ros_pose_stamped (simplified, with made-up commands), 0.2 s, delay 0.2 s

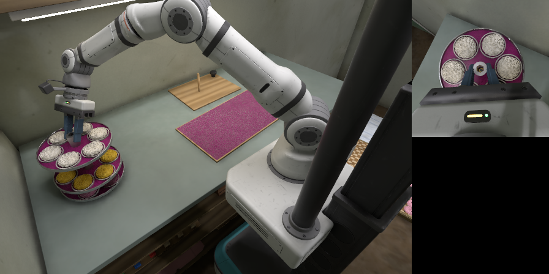R 510 521 1000, -26 47 -84, 86 50 1, 27. Base. Camera -183 499 1469, 61 -42 -67, -60 -80 -4
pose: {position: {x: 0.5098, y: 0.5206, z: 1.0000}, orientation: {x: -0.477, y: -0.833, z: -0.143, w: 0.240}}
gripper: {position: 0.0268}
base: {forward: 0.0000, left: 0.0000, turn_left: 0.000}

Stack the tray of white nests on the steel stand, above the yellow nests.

pose: {position: {x: 0.5106, y: 0.5198, z: 0.9519}, orientation: {x: -0.474, y: -0.834, z: -0.144, w: 0.241}}
gripper: {position: 0.0000}
